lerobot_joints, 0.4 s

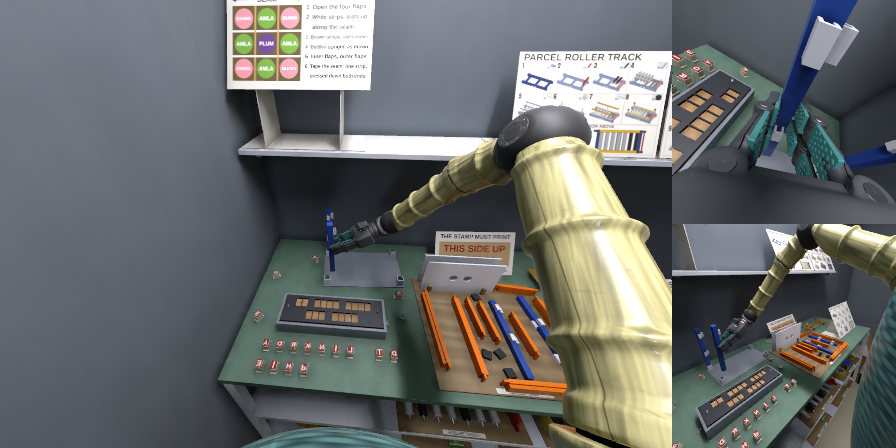R joints 118 8 20 88 55 -54 34, 793 75 231, -12 88 -45, 97 21 14, 20. Torso joints 791. Base. Camera 138 8 805, 81 8 -58, 10 -100 0
{"j1.pos": 117.7, "j2.pos": 8.3, "j3.pos": 20.3, "j4.pos": 87.9, "j5.pos": 54.6, "j6.pos": -53.6, "j7.pos": 34.4, "grip.pos": 18, "t1.pos": 790.5, "forward.pos": 0.0, "left.pos": 0.0, "turn_left.pos": 0.0}

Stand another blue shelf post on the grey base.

{"j1.pos": 115.7, "j2.pos": 7.2, "j3.pos": 20.5, "j4.pos": 87.5, "j5.pos": 60.6, "j6.pos": -52.0, "j7.pos": 40.5, "grip.pos": 7, "t1.pos": 790.7, "forward.pos": 0.0, "left.pos": 0.0, "turn_left.pos": 0.0}
